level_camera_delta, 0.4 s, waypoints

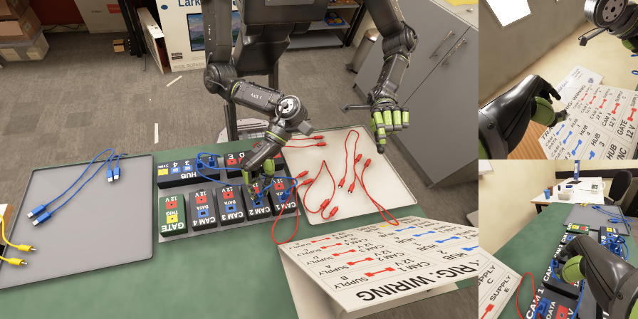R 77 524 253, 13 77 -63, -97 -5 -26, 3, tips 11 34 124, 16 59 126, 7 45 62, -10 43 55, -22 42 51. L 369 416 339, -14 28 -95, 47 86 18, 14, tips 15 -27 125, 15 -68 126, 6 -44 74, -10 -40 66, -22 -39 59. Base. Camera 625, 4 82 56, 100 -5 0

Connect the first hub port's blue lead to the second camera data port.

R502501500498505500497t505517494i503483494m500500500r500500500l500500500 L500500500500500500501t500500500i501501500m500500499r500499500l500500499 B500500500
